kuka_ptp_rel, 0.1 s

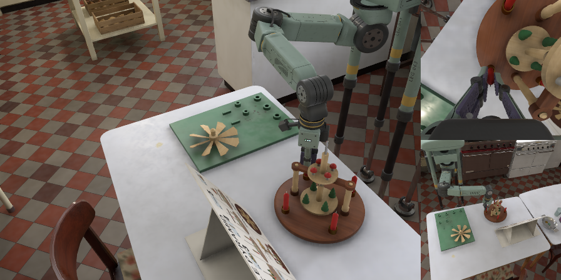R joints 22 104 -92 104 -77 84 129, 653 252 84, 0 1 -100, 74 68 1, 12. Torso joints 615. Base. Camera 1193 845 846, -30 -71 -64, -89 46 -9

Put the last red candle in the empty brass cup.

GRIP(35.9)
